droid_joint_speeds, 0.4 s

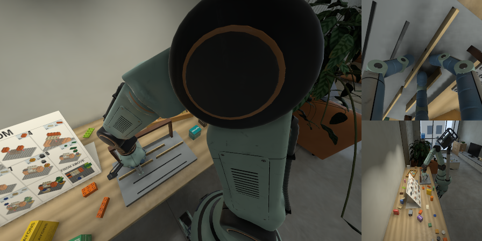R joints -31 10 123 -6 41 36, 320 194 985, 0 0 -100, 100 -1 0, 28, tips 0 -22 147, 19 11 147, -19 11 146. Torso joints 281. Base. Head -34 49. Camera 37 166 1529, 55 -37 -75, -56 -83 0

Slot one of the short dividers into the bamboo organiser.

[0.00, 0.01, 0.00, 0.00, -0.01, 0.00, 0.87, 0.000, 0.013, 0.000, -0.012, -0.006, 0.000, 0.011, -0.004, 0.000, 0.000, 0.000, 0.000, 0.000, 0.00, 0.00]
